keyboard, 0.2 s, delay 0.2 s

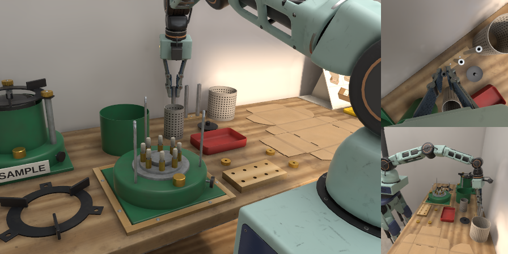R -42 283 988, -1 98 21, 99 -2 15, 13. Base. Camera 398, 2 39 92, 100 -5 0

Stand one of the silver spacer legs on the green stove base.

> r4 x13
